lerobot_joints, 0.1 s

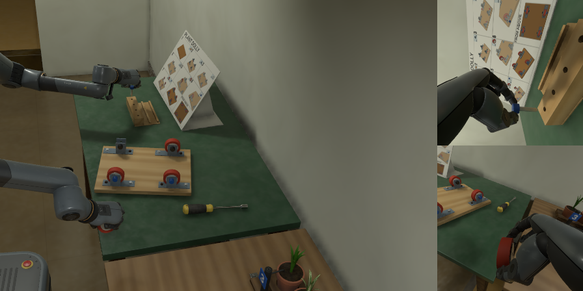R joints 48 107 -73 118 122 -21 -3, 495 -366 944, -6 37 -93, 98 18 1, 34, tips 16 12 124, 27 80 125, 6 45 64, -14 43 56. L joints 10 42 -16 90 -18 -60 26, 614 499 910, 10 71 -70, -98 -7 -20, 3, tips 14 -31 123, 24 -58 124, 6 -44 67, -13 -40 59. Torso joints 684. Base. Camera 513 -1474 2022, 21 79 -58, 98 -19 9
{"right_j1.pos": 47.8, "right_j2.pos": 107.3, "right_j3.pos": -72.7, "right_j4.pos": 117.7, "right_j5.pos": 122.2, "right_j6.pos": -20.9, "right_j7.pos": -2.5, "right_grip.pos": 35, "right_thumb_x.pos": 16.4, "right_thumb_y.pos": 12.4, "right_thumb_z.pos": 123.7, "right_index_x.pos": 26.6, "right_index_y.pos": 79.9, "right_index_z.pos": 124.8, "right_middle_x.pos": 5.6, "right_middle_y.pos": 45.0, "right_middle_z.pos": 63.7, "right_ring_x.pos": -13.5, "right_ring_y.pos": 42.6, "right_ring_z.pos": 56.3, "left_j1.pos": 9.9, "left_j2.pos": 41.6, "left_j3.pos": -16.2, "left_j4.pos": 89.8, "left_j5.pos": -18.0, "left_j6.pos": -60.0, "left_j7.pos": 26.2, "left_grip.pos": 3, "left_thumb_x.pos": 14.4, "left_thumb_y.pos": -31.4, "left_thumb_z.pos": 123.1, "left_index_x.pos": 24.4, "left_index_y.pos": -57.5, "left_index_z.pos": 124.3, "left_middle_x.pos": 5.6, "left_middle_y.pos": -43.7, "left_middle_z.pos": 66.7, "left_ring_x.pos": -13.3, "left_ring_y.pos": -40.3, "left_ring_z.pos": 59.1, "t1.pos": 684.4, "forward.pos": 0.0, "left.pos": 0.0, "turn_left.pos": 0.0}

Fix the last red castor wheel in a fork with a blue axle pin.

{"right_j1.pos": 47.8, "right_j2.pos": 107.3, "right_j3.pos": -72.7, "right_j4.pos": 117.7, "right_j5.pos": 122.2, "right_j6.pos": -20.9, "right_j7.pos": -2.5, "right_grip.pos": 19, "right_thumb_x.pos": 24.1, "right_thumb_y.pos": 56.6, "right_thumb_z.pos": 109.6, "right_index_x.pos": 22.5, "right_index_y.pos": 35.8, "right_index_z.pos": 107.9, "right_middle_x.pos": 5.6, "right_middle_y.pos": 45.1, "right_middle_z.pos": 63.7, "right_ring_x.pos": -13.4, "right_ring_y.pos": 42.6, "right_ring_z.pos": 56.3, "left_j1.pos": 10.0, "left_j2.pos": 41.9, "left_j3.pos": -15.8, "left_j4.pos": 90.8, "left_j5.pos": -17.2, "left_j6.pos": -60.9, "left_j7.pos": 25.4, "left_grip.pos": 0, "left_thumb_x.pos": 19.0, "left_thumb_y.pos": -38.5, "left_thumb_z.pos": 121.1, "left_index_x.pos": 23.9, "left_index_y.pos": -50.8, "left_index_z.pos": 122.2, "left_middle_x.pos": 5.6, "left_middle_y.pos": -43.7, "left_middle_z.pos": 64.6, "left_ring_x.pos": -13.2, "left_ring_y.pos": -41.3, "left_ring_z.pos": 57.1, "t1.pos": 684.4, "forward.pos": 0.0, "left.pos": 0.0, "turn_left.pos": 0.0}
